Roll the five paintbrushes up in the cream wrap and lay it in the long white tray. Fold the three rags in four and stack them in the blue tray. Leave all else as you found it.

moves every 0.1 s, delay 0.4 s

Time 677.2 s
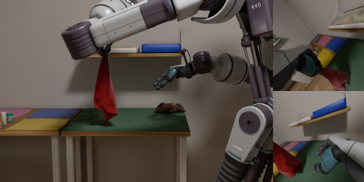C508 R527562727421561497493496600033t522531653i530584655m506584654e673551751 L461520721493599491592503460000t522452654i530434656m506440654e449503613

hold
hold
hold
hold
hold
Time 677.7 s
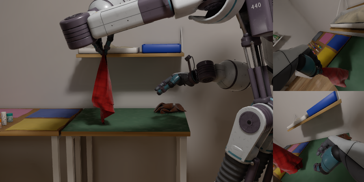C508 R528567724415553497496500600033t522531653i530584655m506584654e677552746 L460519722495599487594500466000t522452654i530434656m506440654e447495617

hold
hold
hold
hold
hold
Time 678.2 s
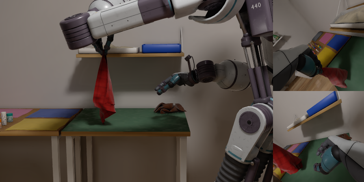C508 R528567724415553497496500600033t522531653i530584655m506584654e677552746 L460519722495599487594501466000t522452654i530434656m506440654e447495617

hold
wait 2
L501504501500499500500e499496500
L503509501501498499500e498494500
L505512502501496499500e498493500
L507516502501495499500e498493502
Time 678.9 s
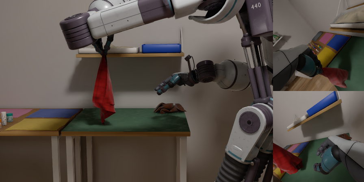C508 R528567724415553497496500600033t522531653i530584655m506584654e677552746 L460519722495599487594501466000t522452654i530434656m506440654e447495617

L509515503502494499500e498491503
L511517502502494499500e498492504
L513513502502494500500e499491507
L515512502502494500500e499491510
L517511502501494499500e499490512
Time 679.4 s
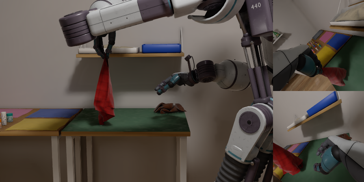C508 R528566724415553497496500600033t522531653i530584655m506584654e677552746 L463524723496599488596500471000t522452654i530434656m506440654e446492618

L519511502501494499500e500490514
L520508502501494500500e500489515
L520509501501494499500e500489516
L519508502501494499500e500490516
L519506502500495499500e502492517
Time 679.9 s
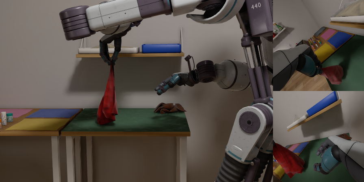C508 R528567724415553497496500600033t522531653i530584655m506584654e677552746 L470532724498600491598500482000t522452654i530434656m506440654e446488622

L519505501500496500500e502490517
L520506501500496500500e502487518
L520506501499495500500e503485520
L520504501499495500500e503485520
L520505501500496499500e503487519
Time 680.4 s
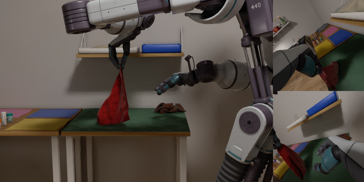C508 R528566724415553497496500600033t522531653i530584655m506584654e677552746 L481536725500600493600500493000t522452654i530434656m506440654e446482630

L519505501500497499500e503489518
L514501500499497500500e504490515
L510500500e503492511
L506501500500499499500e502496505
hold
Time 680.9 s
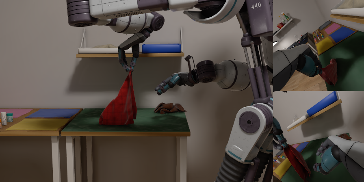C508 R528567724415553497496500600033t522531653i530584655m506584654e677552746 L492539725500600493600500501000t522452654i530434656m506440654e448475641

hold
hold
hold
hold
hold
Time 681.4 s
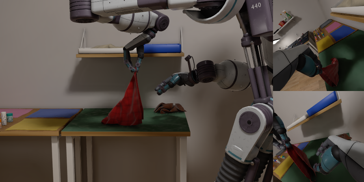C508 R528567724415553497496500600033t522531653i530584655m506584654e677552746 L497539725500600493600500504000t522452654i530434655m506440654e449472645

hold
hold
hold
hold
hold
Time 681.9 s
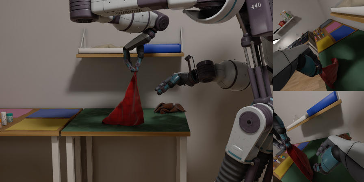C508 R528567724415553497496500600033t522531653i530584655m506584654e677552746 L497540725501600493600500504000t522452654i530434655m506440654e449472645

hold
hold
hold
hold
hold
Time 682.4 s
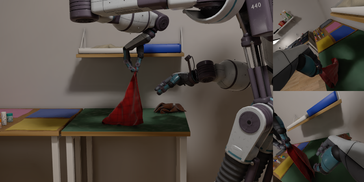C508 R528567724415553497496500600033t522531653i530584655m506584654e677552746 L497540725501600493600500504000t522452654i530434655m506440654e449472645

hold
R497503498500502502500t500501500i500499500m500499500
R494506496500504505500
R491510494501506507500
R489513494501508509500
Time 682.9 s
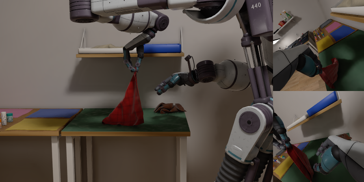C508 R528567724415553497496500600033t522531653i530584655m506584654e677552746 L497540725501600493600500504000t522452654i530434655m506440654e449472645

R488515492501509510500
R487515492501510511500e486522469
R487515492501509511500
R488514492501508510500
R491511494501507508500
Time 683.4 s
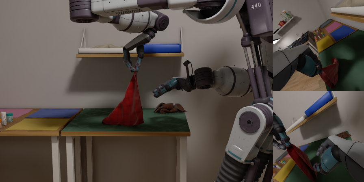C508 R524570723410544505505499600031t522532653i530583655m506583654e675559737 L497540725501600493600500504000t522452654i530434655m506440654e449472645

R493507496501505506500
R496504498500503503500
hold
hold
hold
